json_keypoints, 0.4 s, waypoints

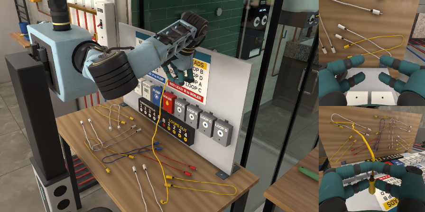R 289 -363 518, 4 38 -92, 0 93 38, 0, tips 19 -5 108, 19 6 108, -19 11 107, -19 -11 107. L 359 340 213, 4 0 -100, 0 100 0, 24, tips 19 20 109, 19 -20 109, -19 -20 109, -19 20 109. Base. Camera -283 -987 884, 55 68 -49, 78 -63 1
{"right": {"points": [284.1, -408.7, 629.1, 288.9, -372.5, 514.3, 288.9, -354.0, 521.9], "thumb": [18.6, -4.8, 107.9], "index": [18.6, 5.8, 108.2], "middle": [-18.6, 11.3, 107.0], "ring": [-18.6, -11.2, 107.4]}, "left": {"points": [353.5, 340.5, 333.0, 358.7, 362.2, 213.1, 358.6, 318.6, 213.1], "thumb": [18.6, 20.1, 108.8], "index": [18.6, -19.7, 109.3], "middle": [-18.6, -19.7, 109.3], "ring": [-18.6, 20.1, 108.9]}, "base": [0.0, 0.0, 0.000]}

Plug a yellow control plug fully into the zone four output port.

{"right": {"points": [337.3, -301.1, 559.9, 342.6, -272.4, 443.1, 342.5, -253.5, 449.4], "thumb": [18.6, 7.4, 96.8], "index": [18.6, -11.6, 91.2], "middle": [-18.6, -6.3, 91.7], "ring": [-18.6, 6.8, 91.8]}, "left": {"points": [353.7, 340.4, 332.9, 358.9, 362.2, 213.0, 358.9, 318.3, 213.0], "thumb": [18.6, 19.6, 108.8], "index": [18.6, -20.0, 109.4], "middle": [-18.6, -20.0, 109.4], "ring": [-18.6, 20.3, 108.4]}, "base": [-0.2, 0.0, 0.000]}
